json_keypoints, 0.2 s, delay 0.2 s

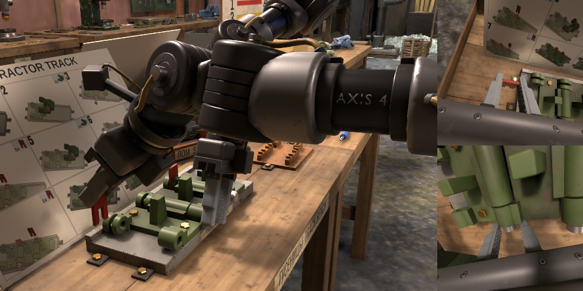R 468 -28 37, 14 32 -94, -37 -86 -35, 32. L 608 93 135, 61 -27 -74, -40 -92 0, 25. Base. Camera 427 618 380, 5 -94 -33, -100 -5 0
{"right": {"points": [450.9, -67.1, 149.1, 477.3, -5.9, 46.0, 457.8, -50.6, 27.6]}, "left": {"points": [534.1, 125.2, 223.8, 598.5, 72.1, 134.7, 616.6, 113.4, 134.6]}, "base": [0.0, 0.0, 0.000]}

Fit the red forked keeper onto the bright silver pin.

{"right": {"points": [430.8, -81.4, 181.6, 457.3, -20.3, 78.5, 437.8, -65.0, 60.1]}, "left": {"points": [527.6, 83.1, 224.7, 594.9, 36.9, 135.5, 607.0, 64.5, 135.4]}, "base": [0.2, 0.0, 0.000]}
